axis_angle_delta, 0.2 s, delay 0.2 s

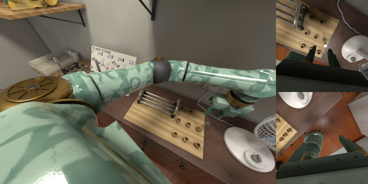R 342 -335 1051, 0 0 -100, -18 -98 0, 110. L 509 -41 991, 6 5 -100, 47 -88 -1, 39. Base. Head 46 49. Camera 118 55 1379, 46 47 -75, 72 -70 0

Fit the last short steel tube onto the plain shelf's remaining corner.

right position: 0.0 0.1 0.0; rotation: 0.98 -0.16 0.14 0.1
left position: 0.8 -1.6 -4.5; rotation: -0.52 -0.46 0.72 1.4
